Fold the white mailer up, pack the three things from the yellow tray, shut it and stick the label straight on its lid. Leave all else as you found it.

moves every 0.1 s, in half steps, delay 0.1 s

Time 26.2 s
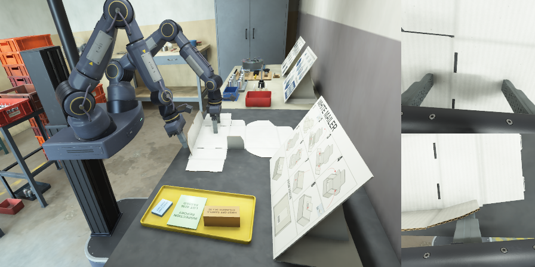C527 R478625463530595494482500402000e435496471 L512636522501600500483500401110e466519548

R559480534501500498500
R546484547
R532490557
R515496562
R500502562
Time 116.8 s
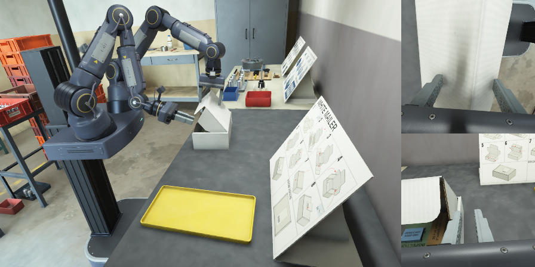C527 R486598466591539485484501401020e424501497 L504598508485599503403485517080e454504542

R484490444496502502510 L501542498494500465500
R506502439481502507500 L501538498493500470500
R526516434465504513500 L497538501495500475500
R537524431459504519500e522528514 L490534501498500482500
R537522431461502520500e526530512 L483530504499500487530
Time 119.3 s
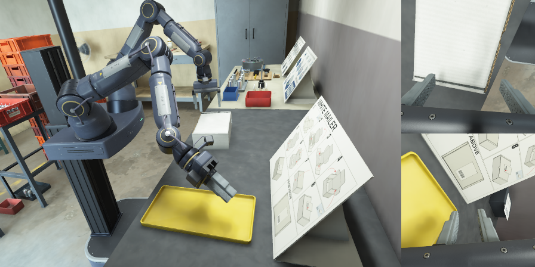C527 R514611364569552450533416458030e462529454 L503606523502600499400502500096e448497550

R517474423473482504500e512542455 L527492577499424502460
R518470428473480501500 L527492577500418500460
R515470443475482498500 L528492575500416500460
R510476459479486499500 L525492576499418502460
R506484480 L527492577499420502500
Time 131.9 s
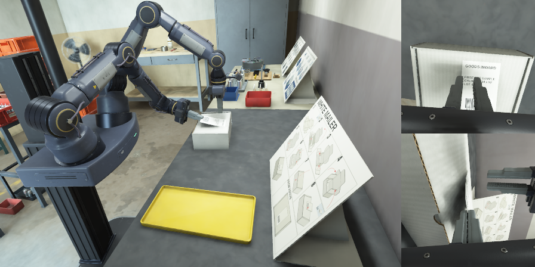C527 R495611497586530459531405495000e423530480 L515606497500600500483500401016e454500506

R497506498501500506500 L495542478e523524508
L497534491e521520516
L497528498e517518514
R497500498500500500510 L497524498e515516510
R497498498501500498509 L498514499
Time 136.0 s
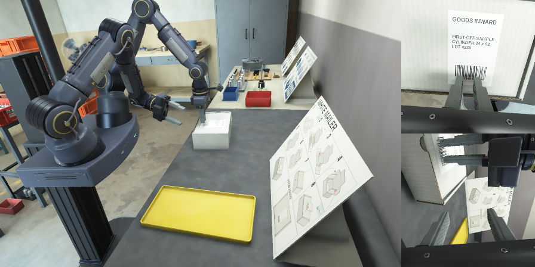C527 R474599480585533459534406494060e429512465 L495613499500600500483500401023e447494514

L500454574
L500460581
L502462582
L502462582
L501462579
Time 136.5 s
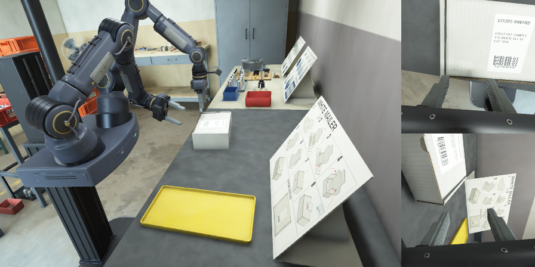C527 R474599480585533459534406494060e429512465 L496599522500600499483499401060e437489528

L498470563
L498478547
L499488523
hold
hold
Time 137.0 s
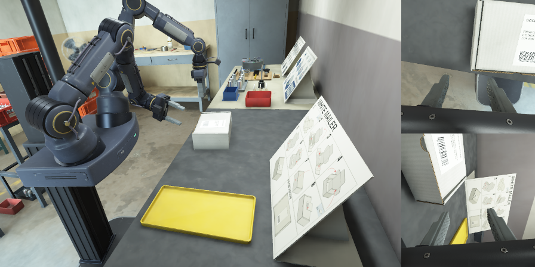C527 R474599480585533459534406494060e429512464 L497594535500600499483499401060e434488532

hold
hold
hold
L498498496
hold
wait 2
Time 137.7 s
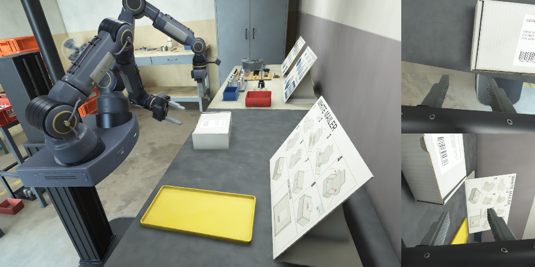C527 R474599480585533459534406494060e429512465 L497594534500600499483499401060e434488532

hold
hold
hold
hold
hold
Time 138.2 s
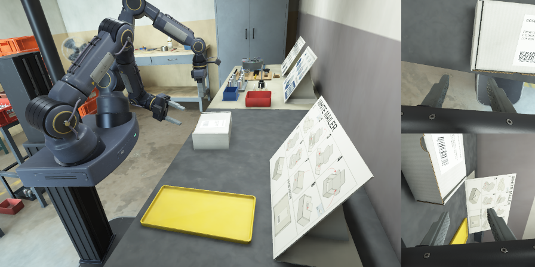C527 R474599480585533459534406494060e429512465 L497594534500600499483499401060e434488532

hold
hold
hold
hold
hold
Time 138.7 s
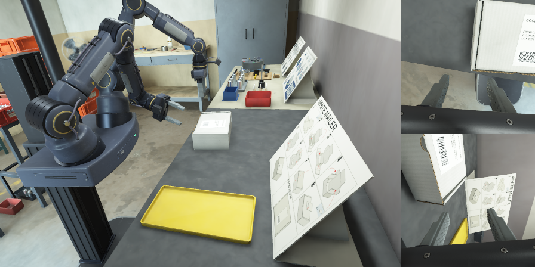C527 R474599480585533459534406494060e429512465 L497594534500600499483499401060e434488532

done
